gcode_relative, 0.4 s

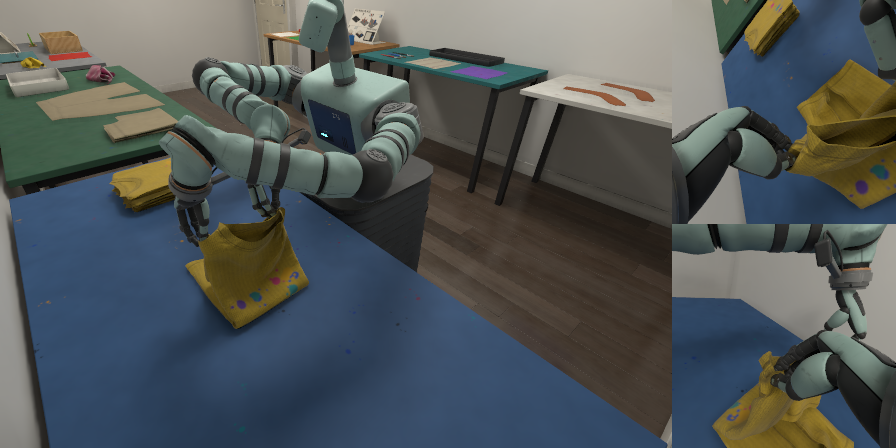R 480 241 176, 0 50 -87, 93 33 19, 0, tips 14 39 102, 19 49 106, 4 45 105. L 630 234 174, 0 25 -97, -20 95 24, 0, tips 11 -37 102, 17 -45 105, 3 -45 104. Base. Camera 780 802 582, -52 -63 -57, -77 64 0

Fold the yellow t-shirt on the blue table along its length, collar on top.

T1 G91 G1 X-1.8 Y11.3 Z0.2 A-1.6 B0.1 C0.0 S0.0
T2 G91 G1 X-1.6 Y9.7 Z0.3 A-3.3 B-0.3 C0.0 S0.0
